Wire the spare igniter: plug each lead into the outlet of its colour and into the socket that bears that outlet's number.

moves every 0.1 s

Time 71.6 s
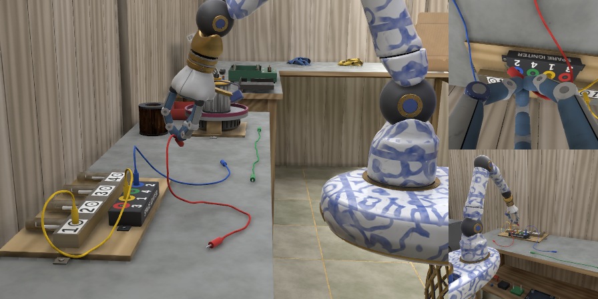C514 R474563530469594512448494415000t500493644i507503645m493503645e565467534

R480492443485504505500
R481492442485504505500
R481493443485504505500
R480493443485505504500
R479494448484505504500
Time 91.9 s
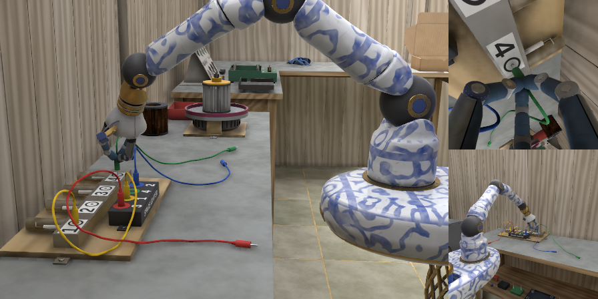C514 R436585564470585543451448570001t500492644i509503645m492503645e527495525

R500503500
R500503499
Re500500503
R500502500
Rt500504498
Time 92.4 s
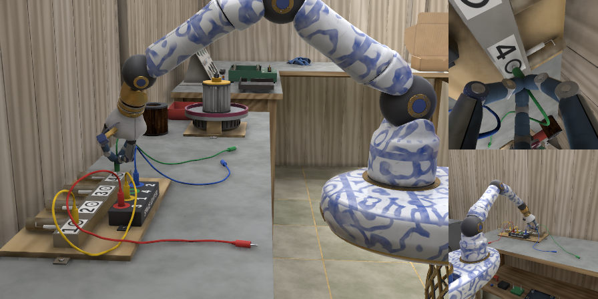C514 R436585564470585543451448570001t500493644i509503645m492503645e526495526

hold
hold
Rm511496494
Rm510496495
R500502500496500497500t500503499i491497496m509497496
R499502501490500492500t500502499i492497496m508497496
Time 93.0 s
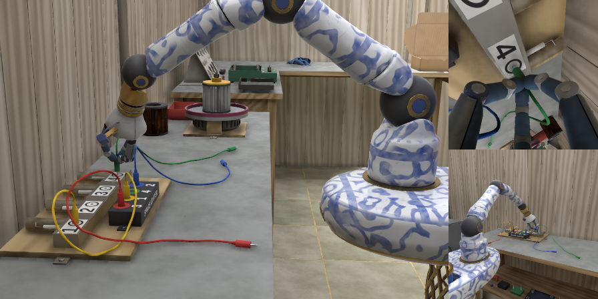C514 R436585563471586541450449570001t500493644i509503645m492503645e526495527

R498502503486500489500i492497496
R498503503484500489500t500502499m508497496
R499503501488500492500
R500505500494500496500i493497496
R500507499t500501500i495498497m506498497
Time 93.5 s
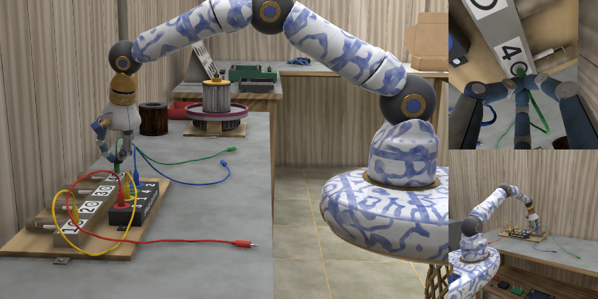C514 R436586564484596523445471578002t500493644i509504645m491503645e522501539

hold
Ri494498498
R499500500500500500500
hold
hold
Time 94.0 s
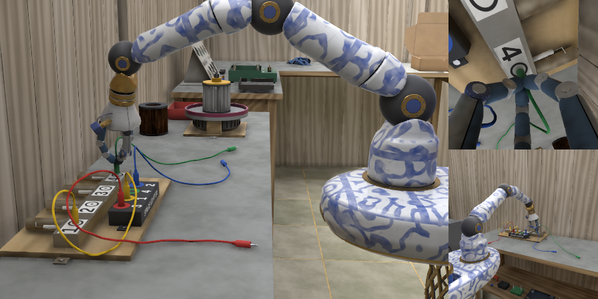C514 R435586564483596524445471578002t500492644i509504645m491503645e523501539

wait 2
R500501500
hold
R501505500
R501509499499500499500
R501511499
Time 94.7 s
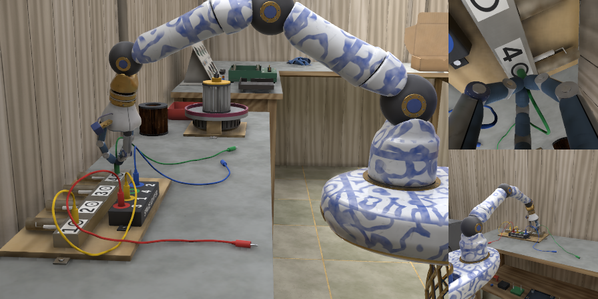C514 R436586564483596523445472578002t500493644i509504645m491504645e522501539

R501513499
hold
hold
hold
R500509500
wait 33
R500507500
R500505500499500500500t500499500i496498498m505498498
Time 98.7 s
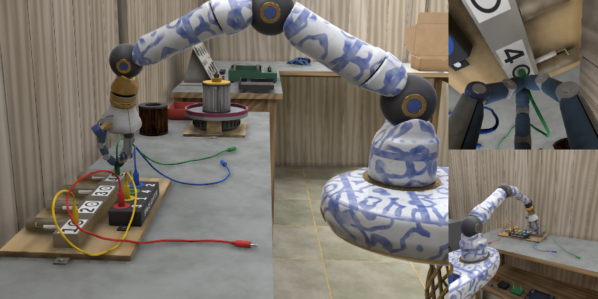C514 R436587563483596523445471578002t500493644i509505645m491504645e522502539

R500504501t500495501i500501500m501501500
R500502501t500493502i503503501m497503501
R499500500500500499500t500490502i508505501m493505501
R500497499t500495501i506504501m495504501
R505488494t500494501i507504501m493505501
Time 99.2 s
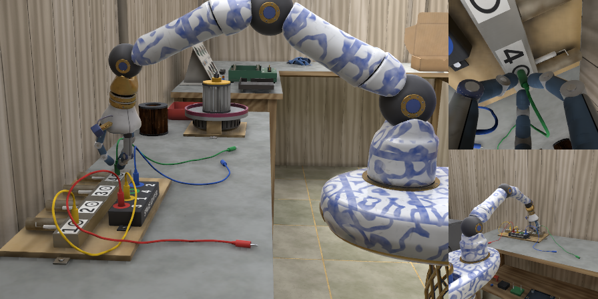C514 R436587563484596523445472578017t500483646i514508646m486508646e523501539

R511479488t500497500i503502500m497502500
R516467483501497498500t500496500i503502500m497502500
R521459485502492495500
R525457500505485490500t500498500i502501500m498501500
R527462518506479486500t500498500i502501500m498501500
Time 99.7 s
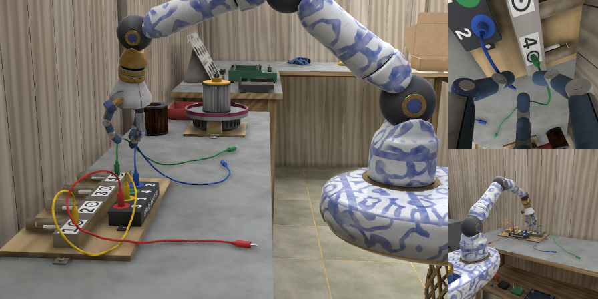C514 R443572557486596524437472573026t500479647i518511646m482510646e531489535

R528480535506477484500
R529497547506477483500t500498500i502501500m498501500
R529507551505477483500
R529508551504477483500t500498500m498501500
R529508550503477483500
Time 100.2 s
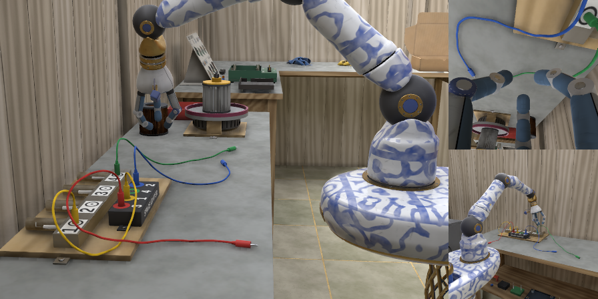C514 R460567581502595532406491534032t500476647i521512646m480512646e535486544

R529508550503478483500t500498500i502501500m498501500
R529509550502478483500
R528509549501478483500t500498500i502501500
R528508549500478482500t500499500
R529508550500478481500t500498500i501501500m498501500
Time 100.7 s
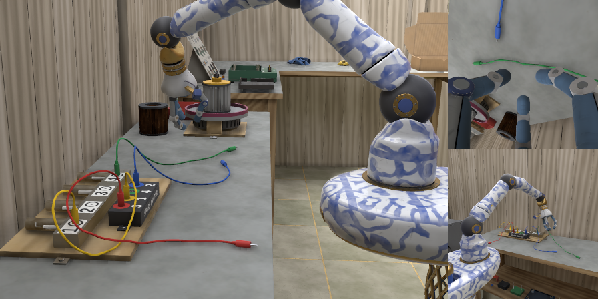C514 R476571608517591538402521493036t500474647i523513647m478513646e537489555

R529508550499479481500t500499500
R529508550498479481500t500499500i501501500
R529509550497479481500
R528509549497480481500
R527514547496480480500
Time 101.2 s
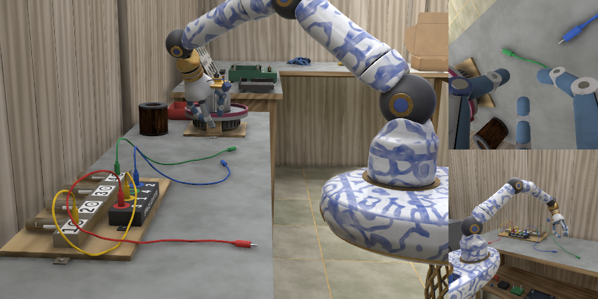C514 R491576634531584544424550458039t500472647i524514647m476514646e537495567

R525523543495480481500
R519535533496485485500
R513542523498491491500e494526518
R507539513500495496500e495521513
R503529506
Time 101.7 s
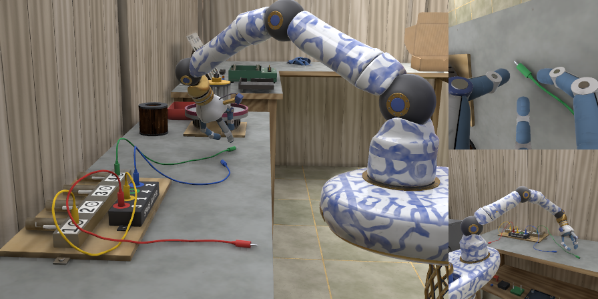C514 R501593650540579547449562440039t500472647i524514647m476514646e534508578

R501515501
R500505500
hold
hold
R501502503500501500500t500503500i498498500m502499500
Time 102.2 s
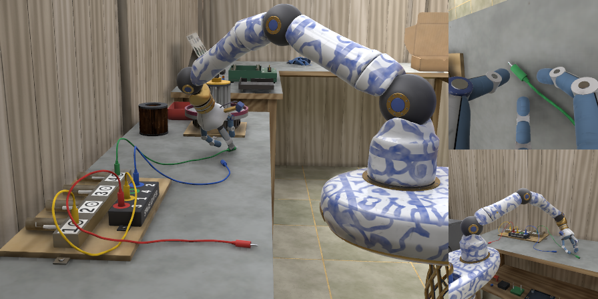C514 R501597651540579547449562440039t500472647i524514647m476514646e534510578

R502505506t500502499i498499499
R502507508500501500500t500505499i494496498m506496498
R502507507500501500500t500504500i496498500m503498500
R501507505500501500500m503498501
R500508502t500503501i498499501m502499501
